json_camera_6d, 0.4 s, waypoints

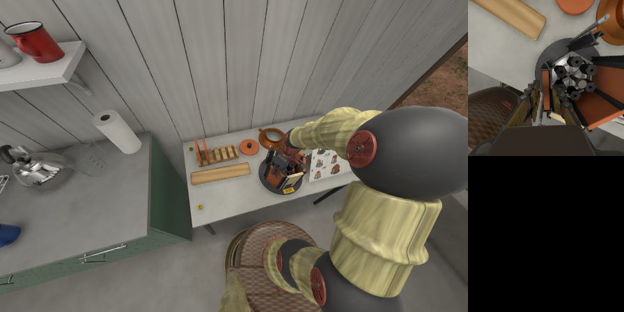R 233 80 833, -2 53 85, 70 -60 39, 29. Base. Camera 924, 0 -54 -84
{"arm": {"position": [0.233, 0.080, 0.833], "rotation": [-0.711, -0.602, 0.364, 0.703, -0.596, 0.387], "gripper": 0.029}, "base": [0.000, 0.000, 0.000]}

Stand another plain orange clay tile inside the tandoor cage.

{"arm": {"position": [0.199, 0.031, 0.783], "rotation": [-0.711, -0.603, 0.361, 0.703, -0.598, 0.386], "gripper": 0.029}, "base": [0.000, -0.001, 0.000]}
